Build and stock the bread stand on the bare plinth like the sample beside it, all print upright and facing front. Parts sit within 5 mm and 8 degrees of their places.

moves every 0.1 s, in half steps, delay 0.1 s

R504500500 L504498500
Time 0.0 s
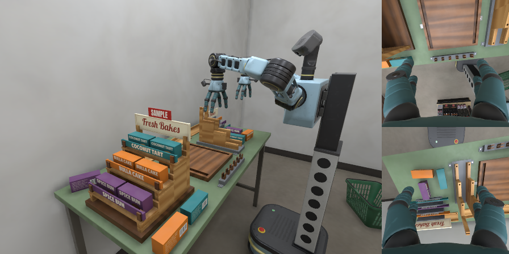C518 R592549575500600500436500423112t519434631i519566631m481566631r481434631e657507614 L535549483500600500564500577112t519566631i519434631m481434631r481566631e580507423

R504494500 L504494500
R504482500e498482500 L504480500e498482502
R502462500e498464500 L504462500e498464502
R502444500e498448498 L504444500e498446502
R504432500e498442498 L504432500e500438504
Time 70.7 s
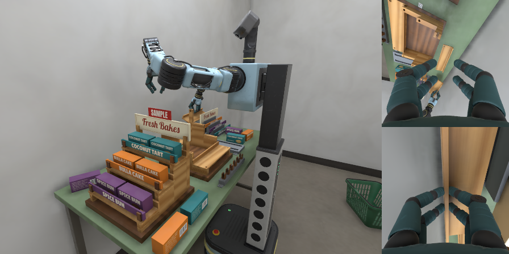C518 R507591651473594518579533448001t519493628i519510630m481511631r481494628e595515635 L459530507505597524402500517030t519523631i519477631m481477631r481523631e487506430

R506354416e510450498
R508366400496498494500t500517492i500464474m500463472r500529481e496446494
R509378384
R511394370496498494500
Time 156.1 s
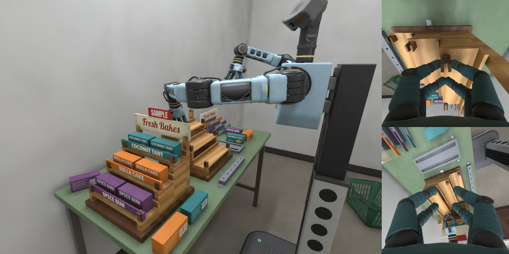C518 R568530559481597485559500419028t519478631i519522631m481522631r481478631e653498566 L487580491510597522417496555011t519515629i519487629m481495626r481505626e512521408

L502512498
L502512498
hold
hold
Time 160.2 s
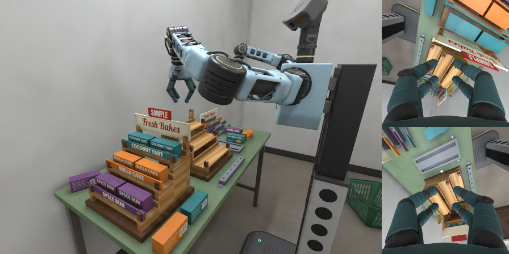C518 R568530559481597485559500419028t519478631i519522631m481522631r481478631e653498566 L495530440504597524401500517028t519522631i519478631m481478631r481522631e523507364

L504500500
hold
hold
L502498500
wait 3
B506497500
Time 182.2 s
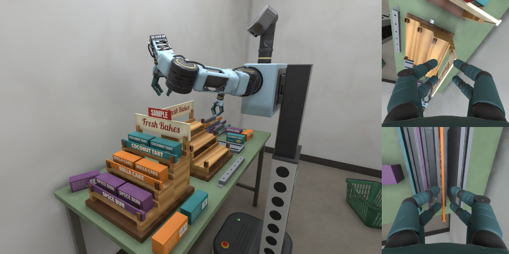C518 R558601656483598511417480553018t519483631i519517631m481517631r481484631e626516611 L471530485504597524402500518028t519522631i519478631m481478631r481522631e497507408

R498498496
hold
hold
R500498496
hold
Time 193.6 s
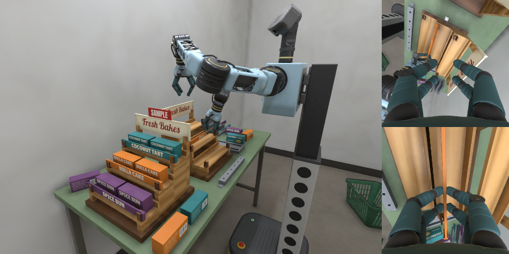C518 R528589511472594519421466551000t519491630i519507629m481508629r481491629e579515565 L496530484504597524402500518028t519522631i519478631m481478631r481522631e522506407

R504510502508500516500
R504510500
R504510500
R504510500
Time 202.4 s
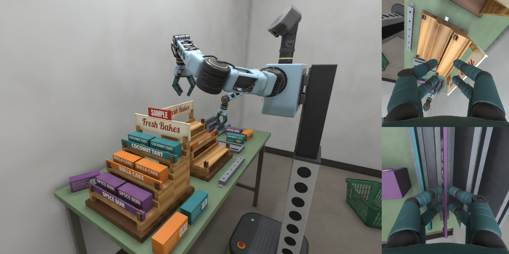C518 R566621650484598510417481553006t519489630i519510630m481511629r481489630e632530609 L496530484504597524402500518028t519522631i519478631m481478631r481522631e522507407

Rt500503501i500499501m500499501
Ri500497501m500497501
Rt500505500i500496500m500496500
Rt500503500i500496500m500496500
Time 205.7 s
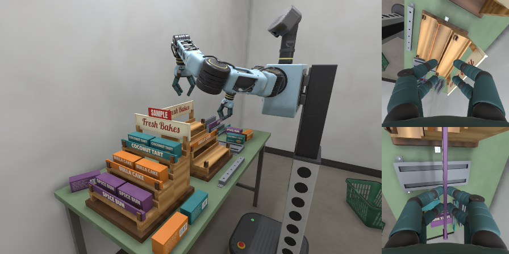C518 R558583562479597514419475552000t519492630i519508630m481508630r481491629e621513607 L496530484504597524402500518028t519522631i519478631m481478631r481522631e522507407

R479502336500498504500
R477504336500500504500e370518399
R475512338500500504500e379520383
R473520340500500504500e391524370
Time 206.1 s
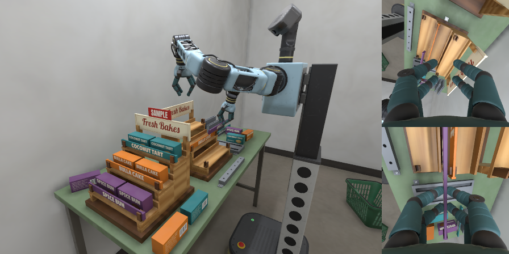C518 R554584536478596515419473552000t519492630i519508630m481508630r481491629e599515594 L496530484504597524402500518028t519522631i519478631m481478631r481522631e522506407

R473534344502500506500e407532364
R475552354502500508500e425540362
R481572380502500508500
R486584412502498508500
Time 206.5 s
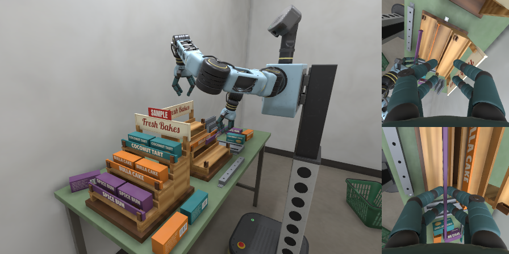C518 R549589510476596517420471552000t519492630i519508630m481508630r481491629e582519573 L496530484504597524402500518028t519522631i519478631m481478631r481522631e522507407

R494582446502498508500
R498570474
R500546490
R500524498500500504500
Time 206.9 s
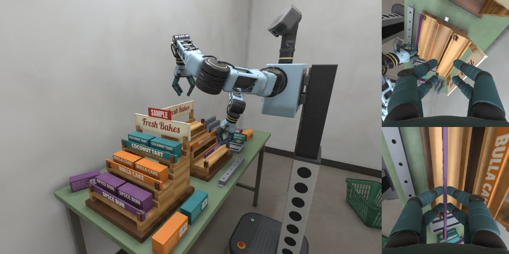C518 R547602498473594519420467551000t519492630i519508630m481508630r481491629e578527559 L496530484504597524402500518028t519522631i519478631m481478631r481522631e522507408

R502508500500500502500
hold
hold
hold
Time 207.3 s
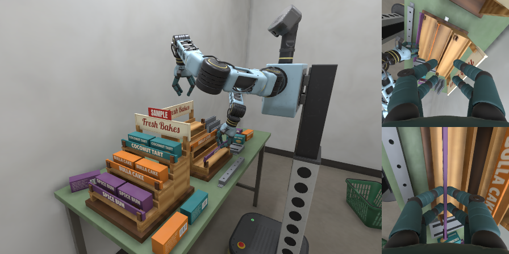C518 R547605498472594519421466551000t519492630i519508630m481508630r481491629e579529558 L496530484504597524402500518028t519522631i519478631m481478631r481522631e522507407

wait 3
R504500504
hold
hold
R502498502
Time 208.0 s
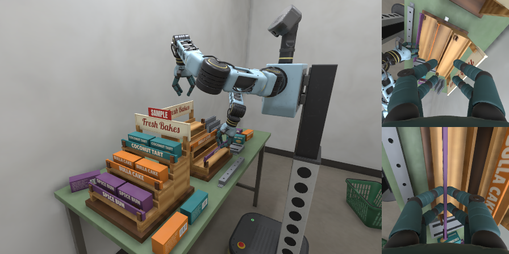C518 R547605498472594519421466551000t519492630i519508630m481508630r481491629e579529559 L496530484504597524402500518028t519522631i519478631m481478631r481522631e522507407

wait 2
R502502500502500504500
R502506500506498512500
R502510500508498514500
R502510500506498512500
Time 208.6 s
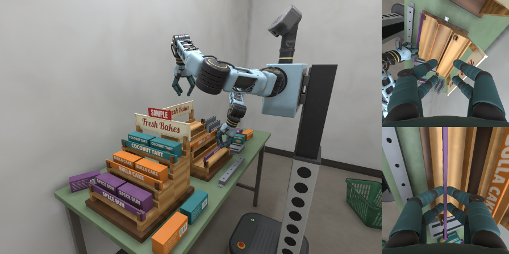C518 R547606499470593520421464550000t519492630i519508630m481508630r481491629e579529558 L496530484504597524402500518028t519522631i519478631m481478631r481522631e522507407

R502512500e502516496
R502512500e506522504
R504510500e506524504
R508506498
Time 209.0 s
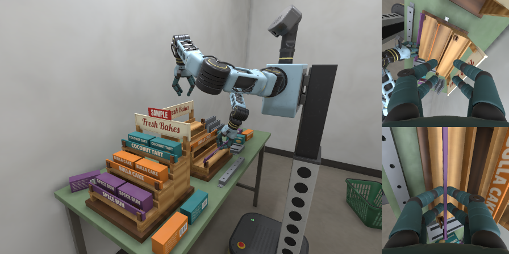C518 R547608498465591522423459549000t519492630i519508630m481508630r481491629e579531557 L496530484504597524402500518028t519522631i519478631m481478631r481522631e522507408

R508506498
R510504496i500479488m500481490r500519490
R510504498498500496500
R506500500494500492500
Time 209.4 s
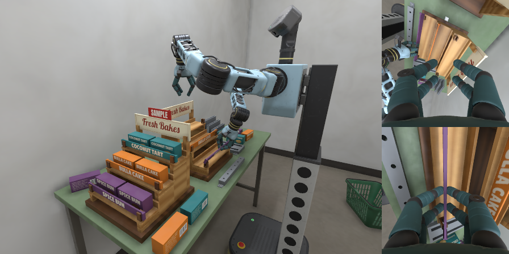C518 R548608498465591522423459548000t519492630i519508630m481508630r481491630e579533557 L496530484504597524402500518028t519522631i519478631m481478631r481522631e522507408

R502498502490500486500
R498498504488500482500
R498498504486500480500
R496498504486500480500
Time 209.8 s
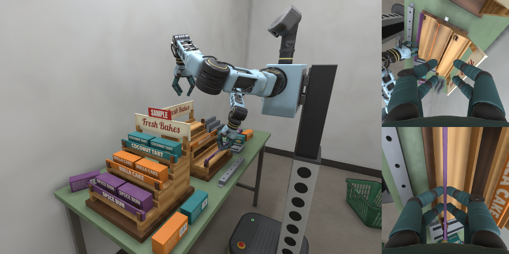C518 R548609498471594518421466550000t519492630i519508630m481508630r481491630e580533559 L496530484504597524402500518028t519522631i519478631m481478631r481522631e522507408

R496498504486500480500
R496498504486500480500
R496498504486500480500
R496502506488500480500
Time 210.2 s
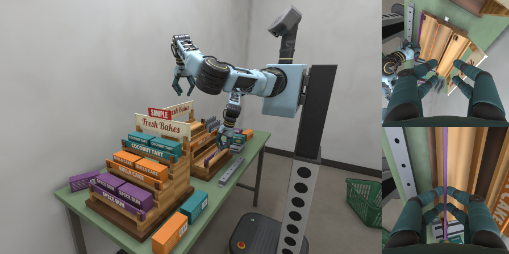C518 R547608498482598511417479552000t519492630i519508630m481508630r481491630e581534562 L496530484504597524402500518028t519522631i519478631m481478631r481522631e522507408

R496506506488500482500
R496512506492500488500
R498514504
R500514502498500498500
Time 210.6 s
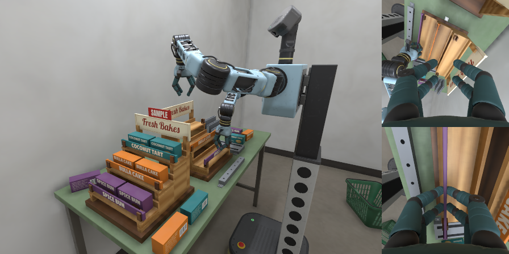C518 R546610499493600504416492553000t519492630i519508630m481508630r481491630e582536564 L496530484504597524402500518028t519522631i519478631m481478631r481522631e522507408

R500512500
R500512500
R500512502
R502510502
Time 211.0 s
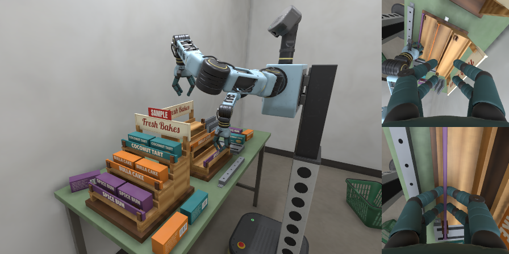C518 R546612499493600504416492553000t519492630i519508630m481508630r481491630e582537564 L496530484504597524402500518028t519522631i519478631m481478631r481522631e522507408

hold
hold
hold
Rt500508496i500488494m500489495r500511494
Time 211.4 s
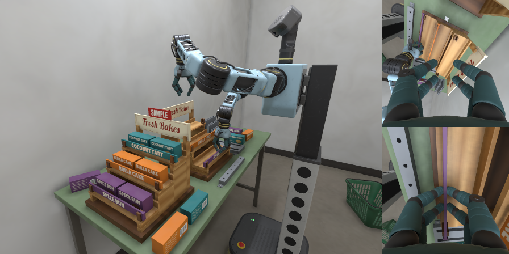C518 R546613499493600504416492553000t519492630i519508630m481508630r481491630e583538563 L496530484504597524402500518028t519522631i519478631m481478631r481522631e522507408

Rt500501500i500499500m500499500r500501500
Rt500498500i500502500m500502500r500498500
Rt500496500i500504500m500504500r500496500
Rt500496500i500504500m500504500r500496500
Rt500497500
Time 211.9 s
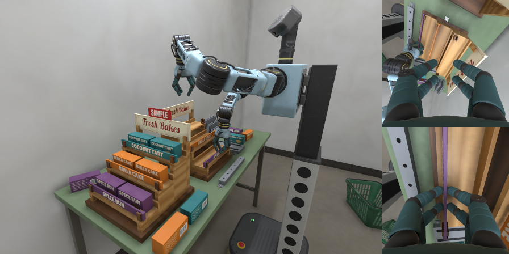C518 R546613499493600504416492553007t519488631i519511630m481511630r481488630e583538563 L496530484504597524402500518028t519522631i519478631m481478631r481522631e522507408

Rt500497500i500503500m500503500
Ri500503500m500503500
R502492500m500503501r500498501e496490498
R502476500
R504454504500504500500t500489501i500512501m500512501r500488501
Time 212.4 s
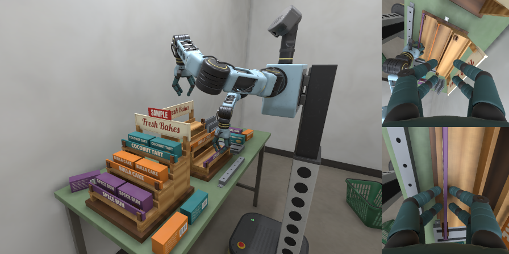C518 R546613499493600504416492553013t519485631i519515630m481514630r481486630e582538563 L496530484504597524402500518028t519522631i519478631m481478631r481522631e522507408

R506430510498512500500t500478500i500522500m500522500r500478500
R514416526498522500500t500480500
R526410552498534500500i500514500r500486500
R540418580496544498500e534464586
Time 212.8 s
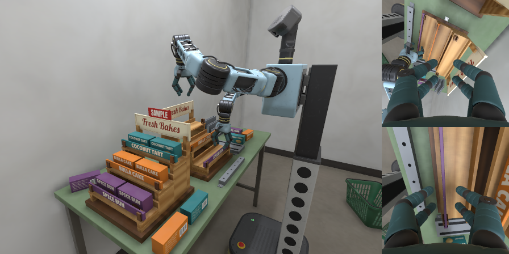C518 R547602502493600503420493560051t519466631i519533631m481533631r481467631e583532569 L496530484504597524402500518028t519522631i519478631m481478631r481522631e522507407

R552434606496552498500e554468606
R561454624496556498500e573474614
R565472636498556498500
R567488642498556498500
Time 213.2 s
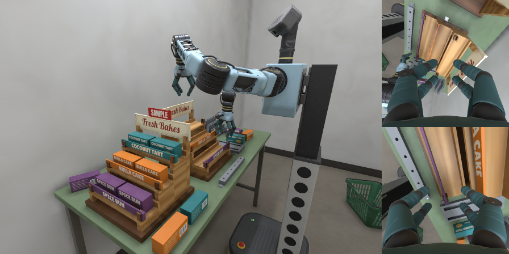C518 R554592518494600502440495580057t519463631i519537631m481537631r481464631e594528587 L496530484504597524402500518028t519522631i519478631m481478631r481522631e522507407

R569500644498554498500
R569510644498554496500
R567516644498552496500e638492577
R563522646498552496500e642490563
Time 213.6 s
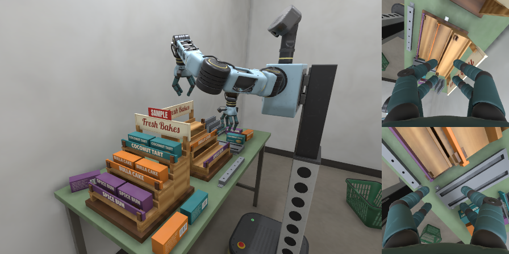C518 R564592541495600502466497594057t519463631i519537631m481537631r481464631e614527603 L496530484504597524402500518028t519522631i519478631m481478631r481522631e522507407

R561528646498552498500e642490547
R557534646498552498500e638492533
R551540644498552498500e624494519
R547544646498552498500e610492510
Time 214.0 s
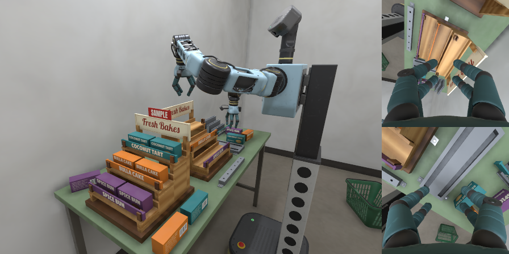C518 R572595562497600501491499600057t519463631i519537631m481537631r481464631e632526609 L496530484504597524402500518028t519522631i519478631m481478631r481522631e522507407

R543544646500550498500
R543540648500548498500
R545534650500546498500
R547528650500544498500
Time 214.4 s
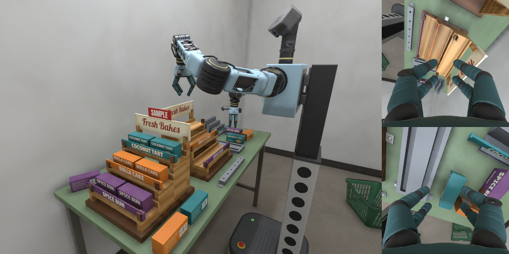C518 R579603586498600500519501598057t519463631i519537631m481537631r481464631e649525610 L496530484504597524402500518028t519522631i519478631m481478631r481522631e522507407

R549524648500542498500
R549522640502538498500
R545518624502534498500
R536518598502526500500
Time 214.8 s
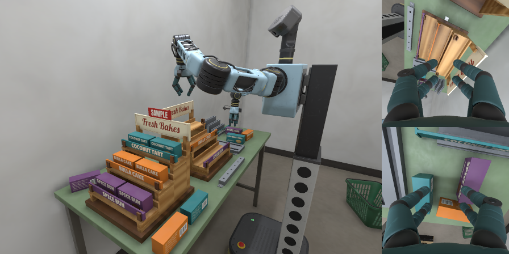C518 R586607610500600499542501591057t519463631i519537631m481537631r481464631e658524609 L496530484504597524402500518028t519522631i519478631m481478631r481522631e522507407

R526516568502518500500
R516514542502512500500
R508510520
R504506508
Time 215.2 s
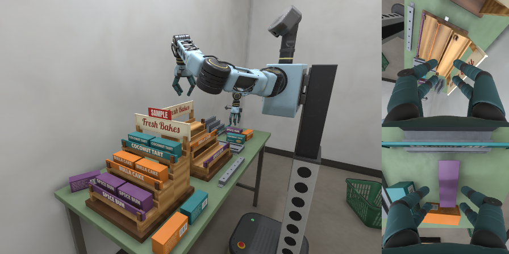C518 R591610623500600499553501585057t519463631i519537631m481537631r481463631e660524609 L496530485504597524402500518028t519522631i519478631m481478631r481522631e522507407

hold
R502500500
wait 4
R500498496
hold
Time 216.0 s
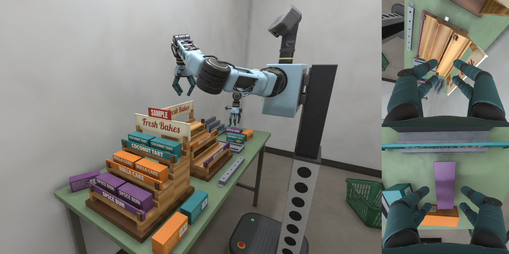C518 R592611625500600500554500584057t519463631i519537631m481537631r481463631e660524609 L496530484504597524402500518028t519522631i519478631m481478631r481522631e522507407

hold
hold
hold
R502512498
R502528498500498500500
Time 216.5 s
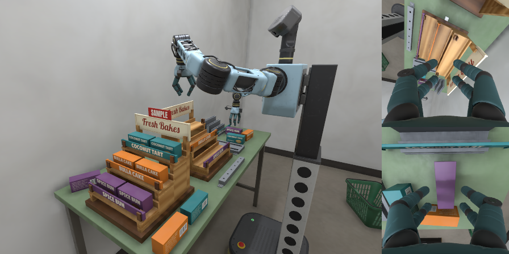C518 R591611624500600500554500584057t519463631i519537631m481537631r481463631e660524609 L496530484504597524402500518028t519522631i519478631m481478631r481522631e522507407

R502548500e476508504
R502560500t500501500i500499500m500499500r500501500e470514504
R500558500t500504500i500493499m500493500r500507499
R502548498t500501500i500499500m500499500r500501500
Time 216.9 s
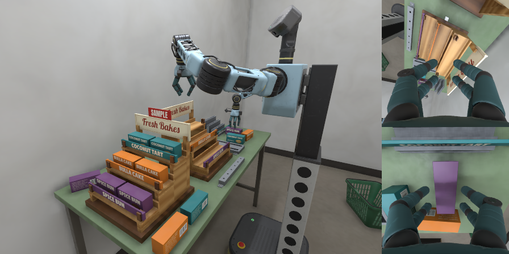C518 R591617624500600500553500585057t519463631i519537631m481537631r481464631e657525609 L496530484504597524402500518028t519522631i519478631m481478631r481522631e522507407

R502528498t500504499i500494499m500493499r500506499
Rt499500500i500501500m500501500r500499500
hold
Rt500504501i500495501m500495501r500505501
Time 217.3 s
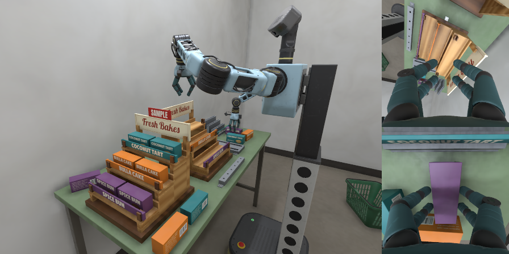C518 R592624624500600500553500585049t519467630i519532631m481532631r481468631e655527609 L496530484504597524402500518028t519522631i519478631m481478631r481522631e522507407

Ri500495500m500495500r500505500
Ri500495500m500495500r500505500
Rt500501500i500499500m500499500r500501500
Rt500504499i500493499m500493499r500507499
Rt500508498i500487497m500487497r500513497
Rt500510498i500483496m500483496r500517496
hold
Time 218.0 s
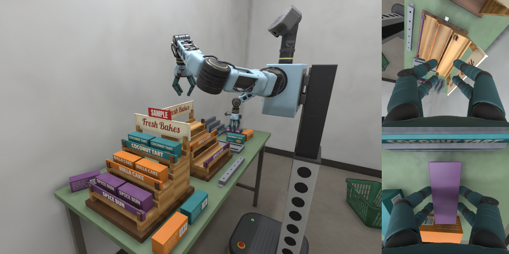C518 R592624624500600500553500585042t519471631i519529631m481529631r481471631e655527609 L496530485504597524402500518028t519522631i519478631m481478631r481522631e522507407

Rt500509498
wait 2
R502484500
R502468500500498500500
R502456500500488500500
R502454498500476500500
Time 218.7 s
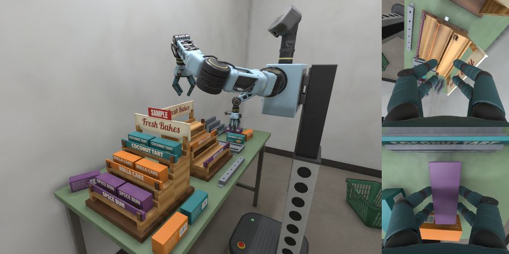C518 R592621625500600500553500585042t519471631i519529631m481529631r481471631e655527609 L496530485504597524402500518028t519522631i519478631m481478631r481522631e522507407

R500450498500458500500
R500446500500442500500
R502452500500428500500
R500464500500420500500
